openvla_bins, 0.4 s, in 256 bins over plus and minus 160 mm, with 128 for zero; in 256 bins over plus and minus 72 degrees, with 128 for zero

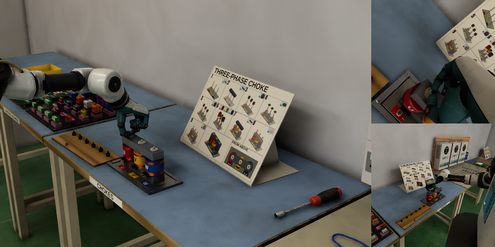R -164 39 1490, 1 94 35, 62 -28 74, 0, tips 17 35 106, 18 57 108, 6 44 68, -10 41 61, -22 40 55. Base. Camera 663, -1 -94 -35

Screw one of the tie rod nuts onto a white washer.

127 128 127 129 181 147 0 128 128 128 128 128 128 128 128 128 128 128 128 128 128 128 128 128 128
